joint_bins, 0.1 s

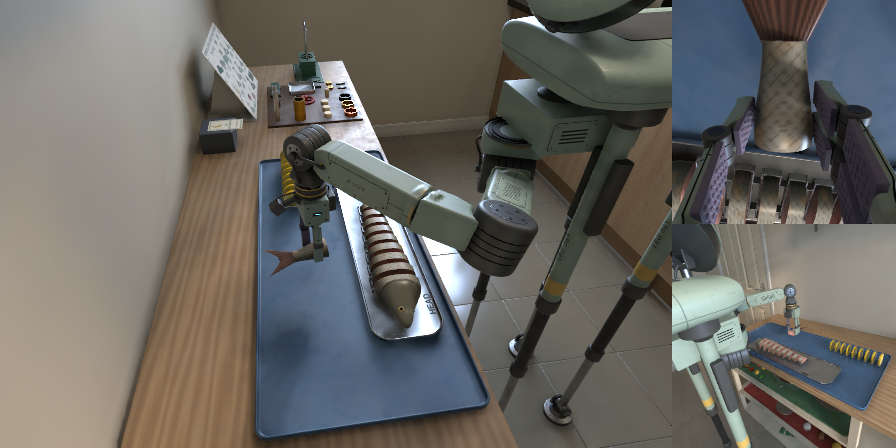R joints -65 103 77 109 74 98 -56, 675 69 81, 0 0 -100, 17 -99 0, 45. Torso joints 563. Base. Camera 708 758 700, -9 -77 -63, -99 14 -2

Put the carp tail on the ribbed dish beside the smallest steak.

131 127 124 138 126 129 142 86 128 128 128 128
